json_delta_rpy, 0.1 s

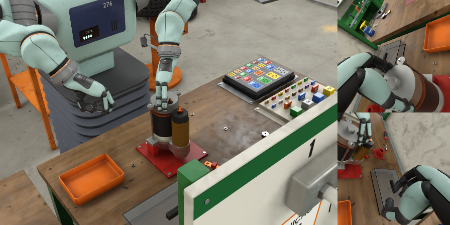R 447 -218 251, 0 1 -100, 76 65 0, 8, tips 15 25 91, 15 54 92, 6 36 62. L 419 -4 183, 0 0 -100, -71 70 0, 71, tips 13 1 105, 18 -83 106, 3 -82 106. Base. Camera 1133 -520 795, -64 48 -60, 62 79 -3

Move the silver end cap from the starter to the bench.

{"left": {"position": {"x": -0.6, "y": 1.8, "z": 11.5}, "grip": 0.69}}
